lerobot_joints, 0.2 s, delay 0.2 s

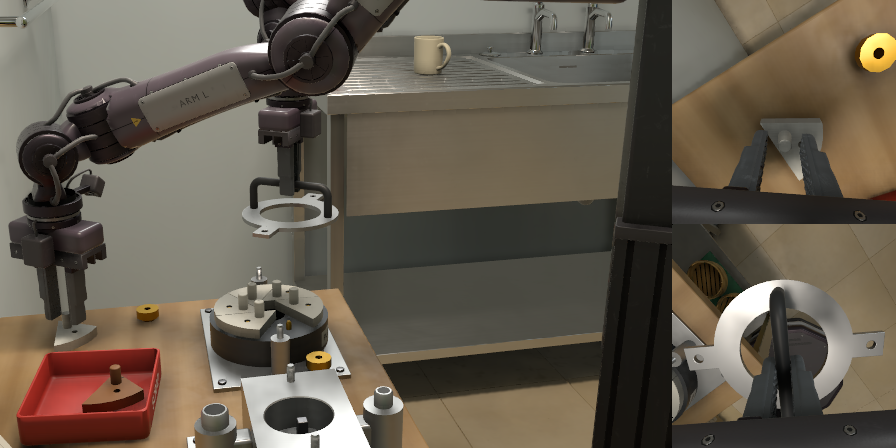R joints 73 12 -102 87 -73 -16 -16, 408 2 140, 0 0 -100, 0 -100 0, 11. L joints 38 -2 16 35 33 -69 45, 592 300 34, 0 0 -100, -100 3 0, 28. Torso joints 859. Base. Camera -77 1098 490, 33 -89 -32, -94 -35 0
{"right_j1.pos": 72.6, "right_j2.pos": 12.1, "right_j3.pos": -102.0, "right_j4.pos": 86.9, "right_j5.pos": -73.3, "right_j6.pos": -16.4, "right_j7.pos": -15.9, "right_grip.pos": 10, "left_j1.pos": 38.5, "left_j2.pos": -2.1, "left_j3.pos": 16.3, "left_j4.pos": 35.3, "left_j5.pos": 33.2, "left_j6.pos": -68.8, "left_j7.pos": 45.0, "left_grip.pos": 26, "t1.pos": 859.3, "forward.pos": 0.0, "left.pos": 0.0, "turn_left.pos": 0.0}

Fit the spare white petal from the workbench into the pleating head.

{"right_j1.pos": 72.7, "right_j2.pos": 12.1, "right_j3.pos": -101.9, "right_j4.pos": 87.1, "right_j5.pos": -73.5, "right_j6.pos": -16.3, "right_j7.pos": -15.8, "right_grip.pos": 0, "left_j1.pos": 39.5, "left_j2.pos": -1.8, "left_j3.pos": 17.2, "left_j4.pos": 32.3, "left_j5.pos": 31.6, "left_j6.pos": -67.0, "left_j7.pos": 46.2, "left_grip.pos": 0, "t1.pos": 859.4, "forward.pos": 0.0, "left.pos": 0.0, "turn_left.pos": 0.0}
